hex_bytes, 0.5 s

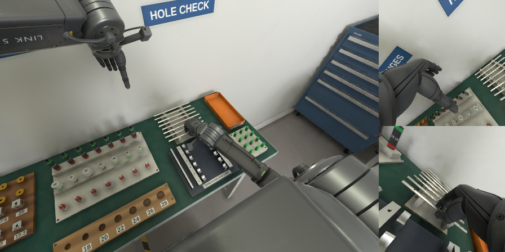R -3 612 449, -15 95 26, -47 -30 83, 4, tips 12 30 104, 20 46 106, 6 48 105, -8 34 52, -18 33 48. L -187 279 401, 0 100 0, 48 0 -88, 81, tips 13 10 103, 18 -89 104, 3 -90 105, -11 -90 102, -24 -88 86. Base. Head -29 52. Camera 1477, 0 79 62, 100 0 0

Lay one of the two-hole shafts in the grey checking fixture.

81171F6C3A23802805FFF800800800800800800800800800800800800800800800800800800800800800000800800800800800800800800800800800800800800800800800800800800
